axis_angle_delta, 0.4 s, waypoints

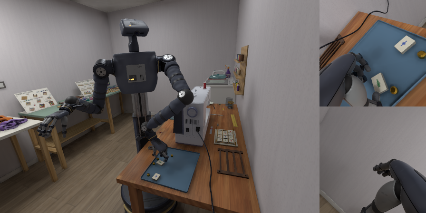R 449 -410 321, 52 -11 -85, 83 -17 53, 96, tips 15 -12 123, 21 106 124, 4 106 125, -13 107 122, -28 104 102. L 366 95 32, -1 1 -100, -70 -71 0, 32, tips 15 -15 109, 15 -79 109, 7 -44 74, -10 -40 66, -22 -39 59. Base. Camera 1184 30 644, -95 10 -30, 13 99 -7

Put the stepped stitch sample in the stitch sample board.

right position: 0.0 0.0 0.0; thumb: 0.0 0.0 0.0; index: 0.0 0.0 0.0; middle: 0.0 0.0 0.0; ring: 0.0 0.0 0.0; little: 0.0 0.0 0.0
left position: 0.0 -0.1 -2.7; rotation: -0.19 -0.07 -0.98 2.5; gripper: 3.2; thumb: 0.0 0.0 0.0; index: 0.0 0.0 0.0; middle: 0.0 0.0 0.0; ring: 0.0 0.0 0.0; little: 0.0 0.0 0.0
base: 0.0 0.0 0.0
